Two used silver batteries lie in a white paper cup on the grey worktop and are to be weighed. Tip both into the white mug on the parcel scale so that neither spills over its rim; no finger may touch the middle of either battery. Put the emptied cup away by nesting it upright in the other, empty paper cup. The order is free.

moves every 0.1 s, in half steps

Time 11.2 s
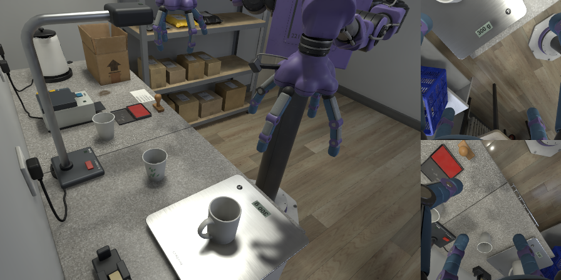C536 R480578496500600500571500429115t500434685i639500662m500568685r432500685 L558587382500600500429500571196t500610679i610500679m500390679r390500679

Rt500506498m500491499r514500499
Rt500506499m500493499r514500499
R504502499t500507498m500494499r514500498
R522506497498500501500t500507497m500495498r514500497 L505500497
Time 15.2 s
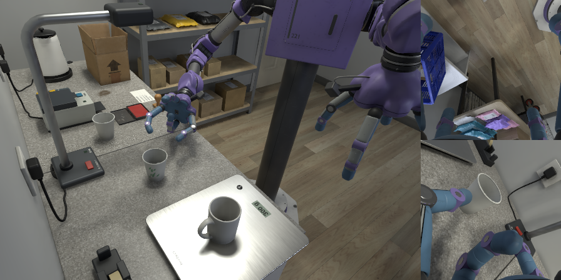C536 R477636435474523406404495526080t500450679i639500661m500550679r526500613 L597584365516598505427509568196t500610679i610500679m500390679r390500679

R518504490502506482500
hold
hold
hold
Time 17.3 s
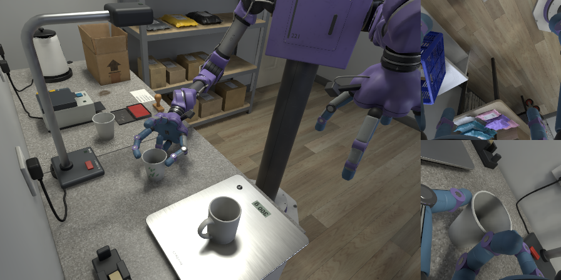C536 R471643411473526407404500528080t500450679i639500661m500550679r526500613 L597584365516599505427509568196t500610679i610500679m500390679r390500679

R518500495
R523500494
R512500497
R494498502500498500500
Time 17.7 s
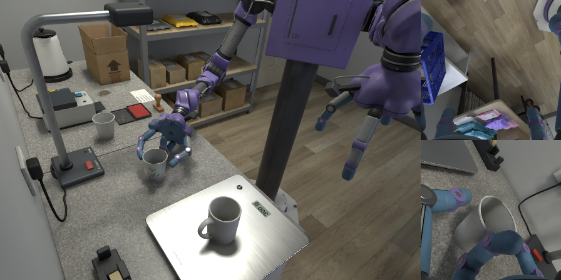C536 R474643410473526407404500528080t500450679i639500661m500550679r526500613 L597584365516598505427509568196t500610679i610500679m500390679r390500679

R482500505
R477500506
hold
R504500499
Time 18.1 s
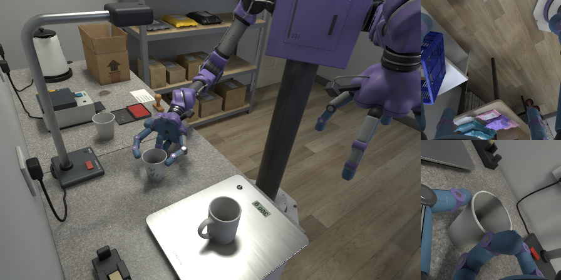C536 R471643411474526407404500527080t500450679i639500661m500550679r526500613 L597584365516599505427508568196t500610679i610500679m500390679r390500679

R518500495
R523500494
hold
R496500501
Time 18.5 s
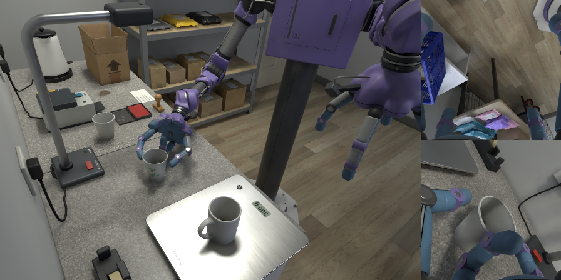C536 R474643410474526407404500527080t500450679i639500661m500550679r526500613 L597584365516598505427508568196t500610679i610500679m500390679r390500679

R482500505
R477500506
hold
R504500499
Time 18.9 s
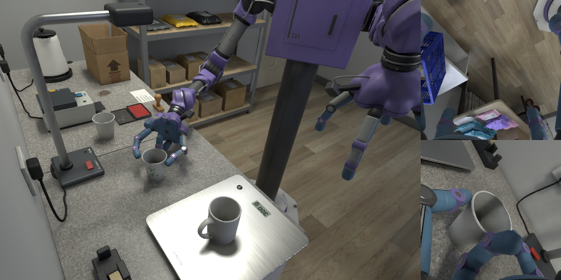C536 R471643411474526407404500527080t500450679i639500661m500550679r526500613 L597584365516599505427508568196t500610679i610500679m500390679r390500679

R517500496
R523500494
hold
R496500501
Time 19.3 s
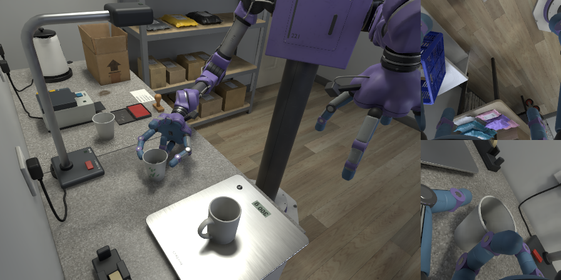C536 R474643410474526407404500527080t500450679i639500661m500550679r526500613 L597584365516599505427509568196t500610679i610500679m500390679r390500679

R482500505
R477500506
hold
R504500499
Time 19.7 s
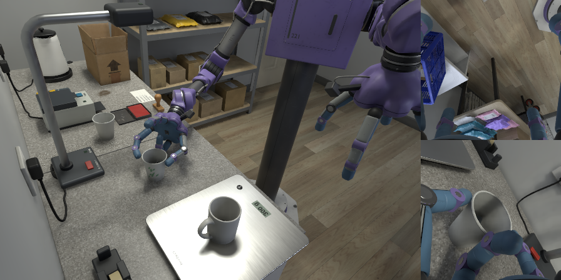C536 R471643411474526407404500527080t500450679i639500661m500550679r526500613 L597584365516599505427508568196t500610679i610500679m500390679r390500679

R517500496
R523500494
hold
R496500501
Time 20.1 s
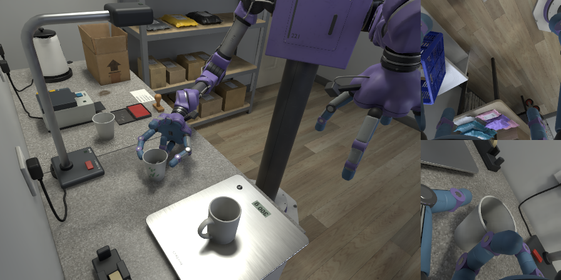C536 R474643410474526407404500527080t500450679i639500661m500550679r526500613 L597584365516599505427508568196t500610679i610500679m500390679r390500679

R482500505
R477500506
R488500503
R504500499
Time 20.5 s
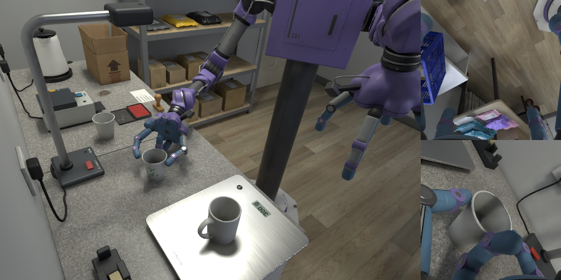C536 R471643411474526407404500527080t500450679i639500661m500550679r526500613 L597584365516599505427508568196t500610679i610500679m500390679r390500679

R517500496
R523500494
hold
R496500501
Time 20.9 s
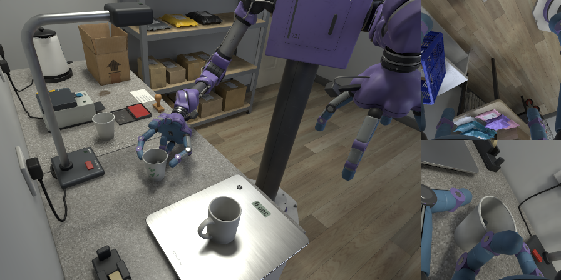C536 R474643410474526407404500527080t500450679i639500661m500550679r526500613 L597584365516599505427509568196t500610679i610500679m500390679r390500679

R482500505
R477500506
R488500503
R504500499
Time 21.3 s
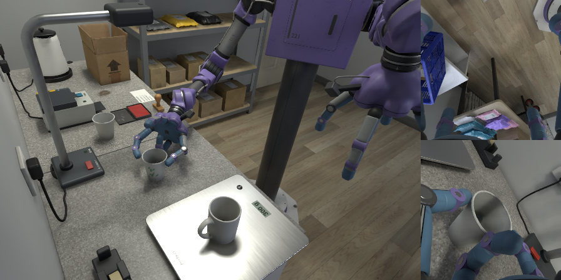C536 R471643411474526407404500527080t500450679i639500661m500550679r526500613 L597584365516599505427508568196t500610679i610500679m500390679r390500679

R517500496
R522500493
hold
R496500501
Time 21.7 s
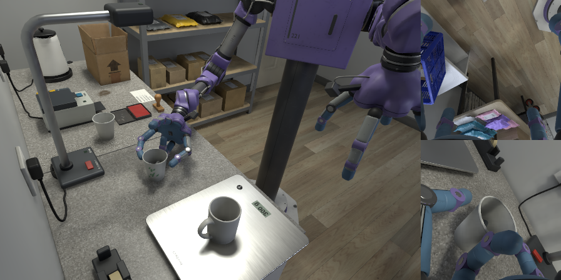C536 R474643410474526407404500527080t500450679i639500661m500550679r526500613 L597584365516599505427509568196t500610679i610500679m500390679r390500679

R486500505
hold
hold
hold
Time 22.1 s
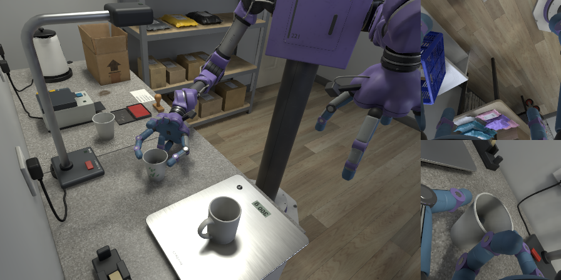C536 R472643410474526407404500527080t500450679i639500661m500550679r526500613 L597584365516599505427508568196t500610679i610500679m500390679r390500679

R492500503500502500500
R489498505
R497500502
R512500497
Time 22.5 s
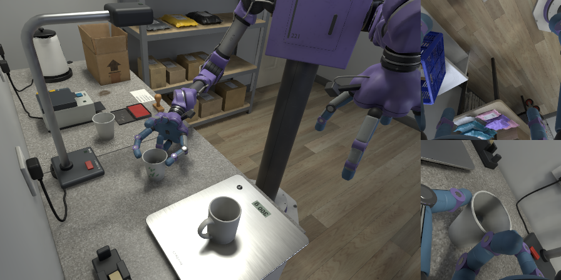C536 R471643411473526407404500527080t500450679i639500661m500550679r526500613 L597584365516599505427508568196t500610679i610500679m500390679r390500679

R520500494
R518500495
R503500498
R488500503
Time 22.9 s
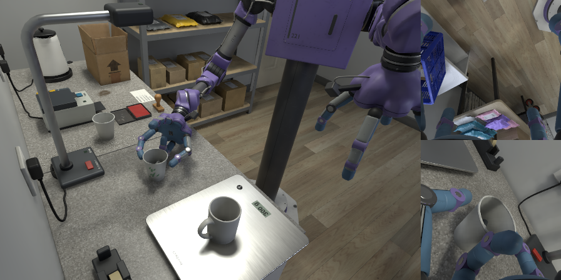C536 R473643410473526407404500528080t500450679i639500661m500550679r526500613 L597584365516599505427509568196t500610679i610500679m500390679r390500679

R480498506
R482500505
R496500501
R511500498
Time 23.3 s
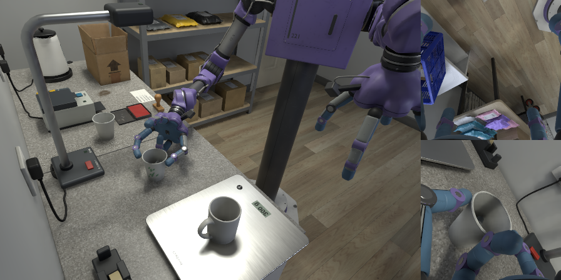C536 R471643411473526407404500527080t500450679i639500661m500550679r526500613 L597584365516599505427509568196t500610679i610500679m500390679r390500679

R521500495
R520500494
R503500498
R488500503
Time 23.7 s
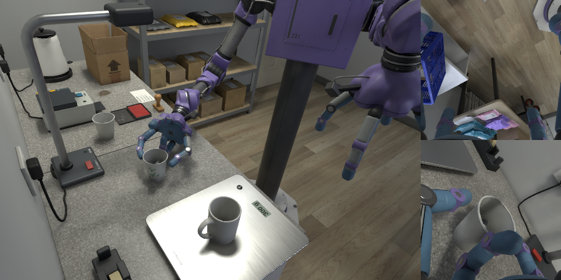C536 R473643410473526407404500528080t500450679i639500661m500550679r526500613 L597584365516599505427508568196t500610679i610500679m500390679r390500679

R480500506
R482500505
R496500501
R511500498
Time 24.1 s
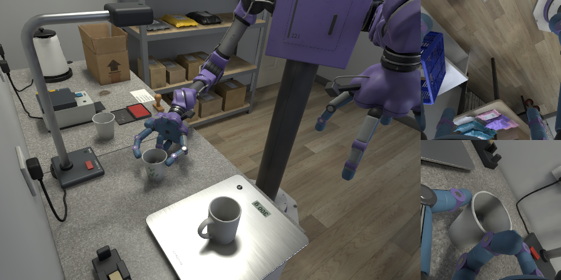C536 R471643411473526407404500527080t500450679i639500661m500550679r526500613 L597584365516599505427509568196t500610679i610500679m500390679r390500679

R520500494
R520500494
R504500499
R488500503
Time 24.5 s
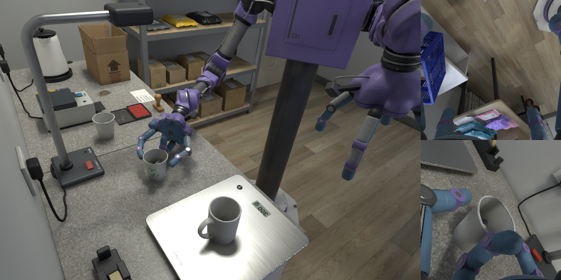C536 R473643410473526407404500528080t500450679i639500661m500550679r526500613 L597584365516599505427508568196t500610679i610500679m500390679r390500679

R480500506
R482500505
R497500502
R511502498
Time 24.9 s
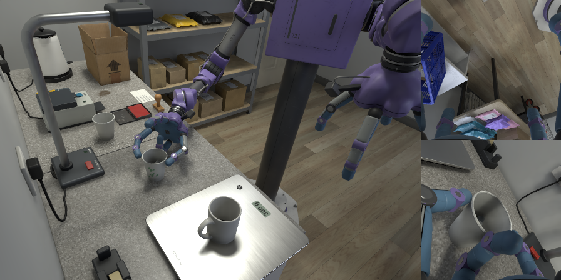C536 R471643411473526407404500527080t500450679i639500661m500550679r526500613 L597584365516599505427509568196t500610679i610500679m500390679r390500679

R520500494
R520500494
R503500498
R488500503
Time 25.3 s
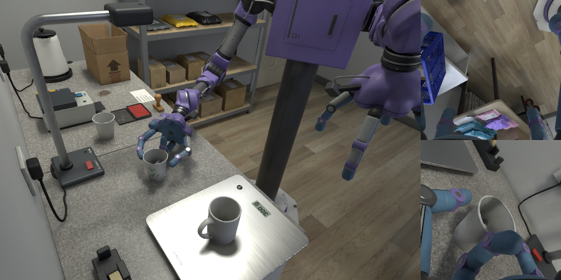C536 R473643410473526407404500528080t500450679i639500661m500550679r526500613 L597584365516599505427508568196t500610679i610500679m500390679r390500679

R480500506
R482500505
R496500501
R511500498
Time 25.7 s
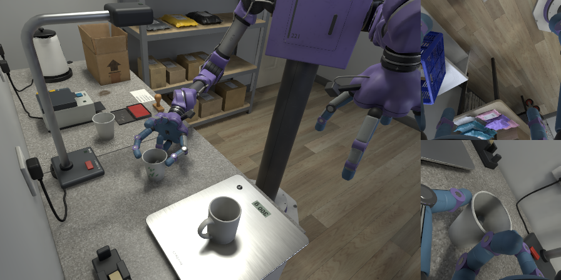C536 R471643411473526407404500527080t500450679i639500661m500550679r526500613 L597584365516599505427509568196t500610679i610500679m500390679r390500679

R521500495
R518500495
R503500498
R489498502
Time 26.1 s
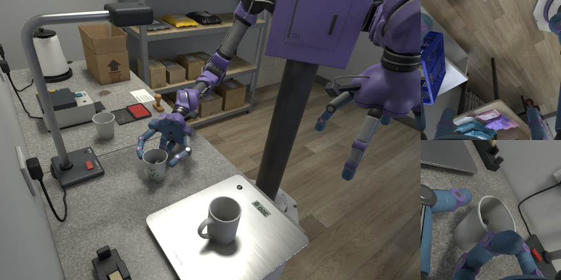C536 R474643410473526407404500528080t500450679i639500661m500550679r526500613 L597584365516599505427508568196t500610679i610500679m500390679r390500679

hold
R496500501
hold
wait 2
Rt500510500m500492500
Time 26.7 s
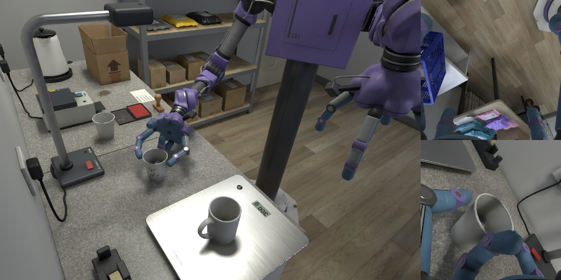C536 R472643410473526407404500528080t500450679i639500661m500550679r526500613 L597584365516599505427508568196t500610679i610500679m500390679r390500679

hold
Rm500492500
Rm500495500
Rt500503499m500491499
Rt500505498m500490498
Rt500507497m500489497
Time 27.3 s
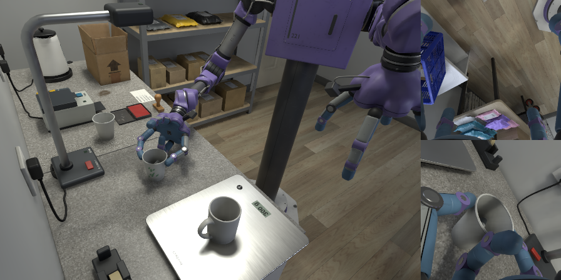C536 R472643410473526407404500528065t500458680i639500661m500543680r526500613 L597584365516599505427509568196t500610679i610500679m500390679r390500679

Rt500508496m500487496
Rt500510496
Rt500511496
hold
hold
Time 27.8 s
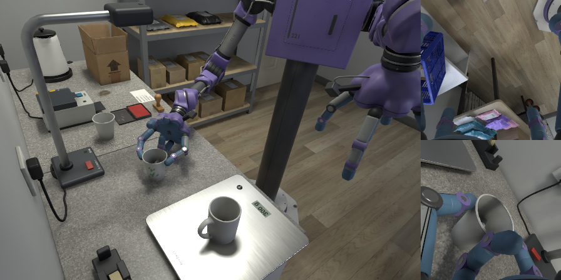C536 R472643410473526407404500528064t500460679i639500661m500543680r526500613 L597584365516599505427509568196t500610679i610500679m500390679r390500679

R504478499500498500500
R512454497502494499500
R524440489502482499500
R534444479501472502500
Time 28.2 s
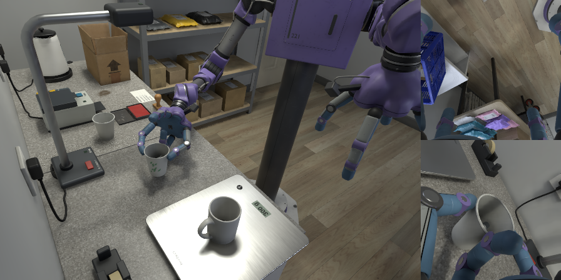C536 R475635410479527406402500522063t500460678i639500661m500543680r526500613 L597584365516599505427508568196t500610679i610500679m500390679r390500679

R537452470506466508500
R540460466508466516500
R536468461509466520500
R537474458510468522500
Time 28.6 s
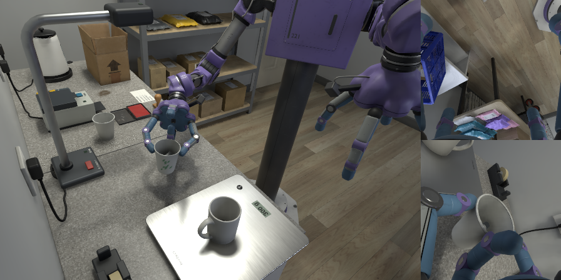C536 R484627403498530405401490499063t500460678i639500661m500543680r526500613 L597584365517598505427509568196t500610679i610500679m500390679r390500679

R535478455511470524500
R535478452510472525500
R535482448508472526500
R535484445506472527500
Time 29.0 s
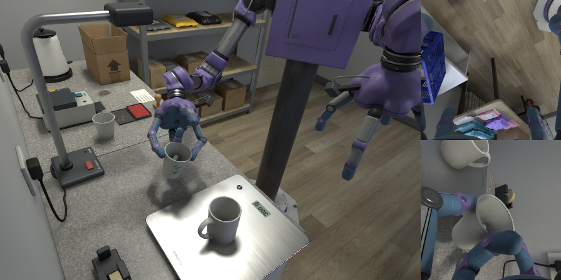C536 R492623393512537408407472477063t500460678i639500661m500543680r526500613 L597584365517598505427509568196t500610679i610500679m500390679r390500679

R534484440505474528500
R533484439503476529500
R534486436503478529500
R532488433501478530500
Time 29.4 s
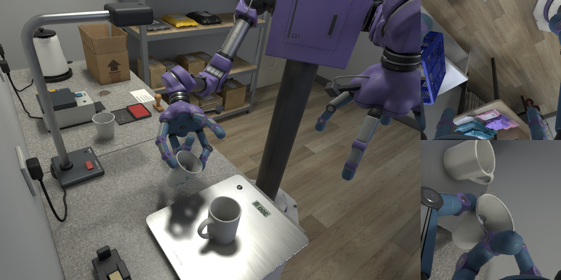C536 R499620380520543412420454460063t500460678i639500661m500543680r526500613 L597584365517598505427509568196t500610679i610500679m500390679r390500679

R532488430500480532500
R529488429499482534500
R530488427498484536500
R525488427496486534500
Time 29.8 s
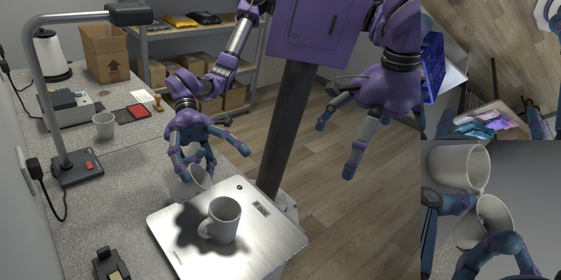C536 R506618365521547414441437450063t500460678i639500661m500543680r526500613 L597584365517598505427509568196t500610679i610500679m500390679r390500679

R523490434496490529500
R517492447496494527500
R509496470
R500498490499500506500
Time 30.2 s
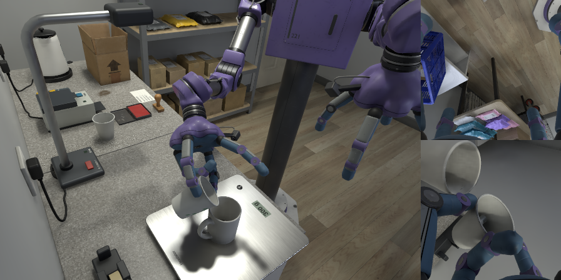C536 R510616354518549414456426449063t500460678i639500661m500543680r526500613 L597584365516598505427509568196t500610679i610500679m500390679r390500679

L500500500
hold
hold
R503500501497500509500
